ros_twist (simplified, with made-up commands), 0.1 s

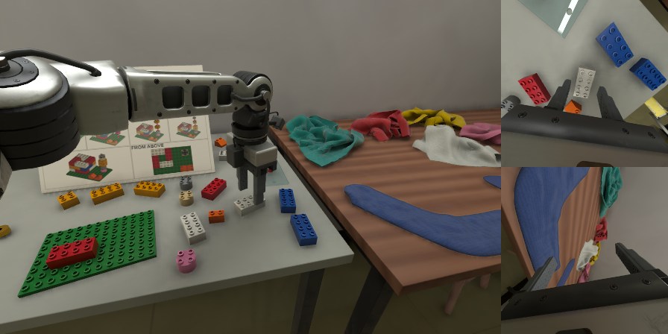R 416 -441 134, 91 0 -42, 38 44 81, 110. L 529 1 46, 0 0 -100, -84 -55 0, 50. Base. Head 0 30. Camera 130 0 336, 87 0 -50, 0 -100 0

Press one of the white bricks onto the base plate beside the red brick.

right_twist: {linear: {x: 0.000, y: 0.000, z: 0.000}, angular: {x: 0.00, y: 0.00, z: 0.00}}
right_gripper: {position: 0.110}
left_twist: {linear: {x: 0.003, y: 0.000, z: -0.048}, angular: {x: 0.00, y: 0.00, z: 0.00}}
left_gripper: {position: 0.050}
cmd_vel: {linear: {x: 0.000, y: 0.000}, angular: {z: 0.00}}
head: {pan: 0.00, tilt: 0.00}
